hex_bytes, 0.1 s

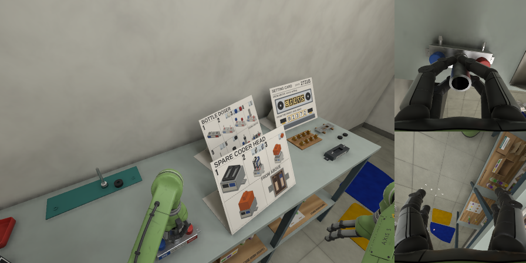R 491 629 249, 0 100 0, -78 0 63, 126, tips 18 -74 147, 18 74 147, -18 74 147, -18 -74 147. L -79 661 315, 0 100 0, 82 0 58, 1, tips 22 2 144, 18 -14 148, -18 1 142, -18 13 147. Base. Head 4 36. Camera 1598, 0 59 81, 100 0 0

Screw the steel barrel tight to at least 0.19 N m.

8008008008008008000008008008008008008008008008008008008007FF8017E77EE7F7834EB380183380D8007C28048007CD80D80082680D800800800800800
